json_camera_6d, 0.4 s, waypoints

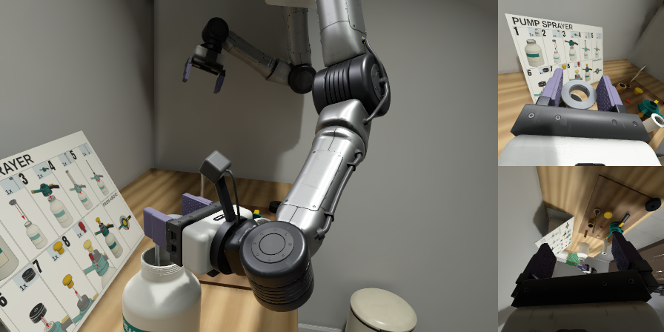R -148 -260 1084, -23 97 -12, 89 26 38, 94. L -105 68 471, -79 -23 57, 61 -21 76, 56. Base. Camera 450, 8 -95 -29
{"right": {"position": [-0.148, -0.260, 1.084], "rotation": [-0.393, 0.021, 0.919, 0.891, 0.256, 0.375], "gripper": 0.094}, "left": {"position": [-0.105, 0.068, 0.471], "rotation": [0.059, -0.949, -0.310, 0.611, -0.211, 0.763], "gripper": 0.056}, "base": [0.000, 0.000, 0.000]}

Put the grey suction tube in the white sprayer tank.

{"right": {"position": [-0.148, -0.260, 1.084], "rotation": [-0.393, 0.022, 0.919, 0.891, 0.255, 0.375], "gripper": 0.094}, "left": {"position": [-0.106, 0.078, 0.475], "rotation": [0.053, -0.951, -0.305, 0.611, -0.211, 0.763], "gripper": 0.054}, "base": [0.000, 0.000, 0.000]}
